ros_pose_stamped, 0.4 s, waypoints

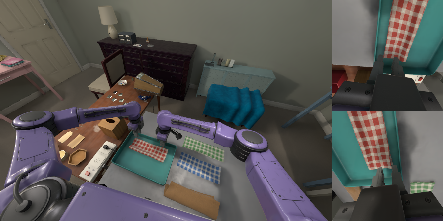R 416 104 94, -13 2 -99, 98 -13 -13, 21. L 438 282 95, -13 2 -99, -98 13 13, 22. Base. Camera 126 18 730, 64 15 -75, 23 -97 0
right_pose: {position: {x: 0.4158, y: 0.1037, z: 0.0945}, orientation: {x: -0.749, y: -0.659, z: 0.043, w: 0.050}}
right_gripper: {position: 0.0206}
left_pose: {position: {x: 0.4384, y: 0.2815, z: 0.0953}, orientation: {x: 0.659, y: -0.750, z: -0.049, w: 0.042}}
left_gripper: {position: 0.0222}
base: {forward: 0.0000, left: 0.0000, turn_left: 0.000}

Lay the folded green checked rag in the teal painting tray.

right_pose: {position: {x: 0.4182, y: 0.1043, z: 0.1058}, orientation: {x: -0.751, y: -0.659, z: 0.034, w: 0.040}}
left_pose: {position: {x: 0.4404, y: 0.2818, z: 0.1060}, orientation: {x: 0.659, y: -0.750, z: -0.039, w: 0.032}}
base: {forward: 0.0001, left: 0.0000, turn_left: 0.000}
